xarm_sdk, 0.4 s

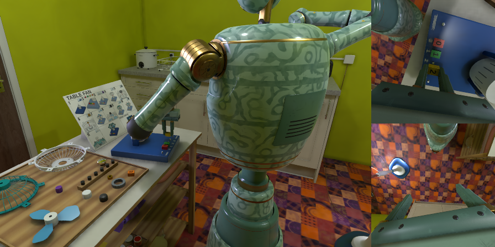R 234 -400 401, 0 0 -100, 57 82 1, 110. L 375 216 94, 1 -1 -100, 64 77 0, 26. Base. Camera -585 618 573, 82 -42 -38, -46 -89 0
right.set_servo_cartesian([234.5, -399.5, 401.5, 179.7, 0.1, 145.5])
right.set_gripper_position(850)
left.set_servo_cartesian([374.5, 216.1, 93.6, -179.8, 0.6, 140.6])
left.set_gripper_position(198)
base.move(0.0, 0.0, 0.0)

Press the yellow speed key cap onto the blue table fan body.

left.set_servo_cartesian([374.5, 215.8, 85.0, -179.7, 0.6, 140.6])
left.set_gripper_position(0)
base.move(0.0, 0.1, 0.0)
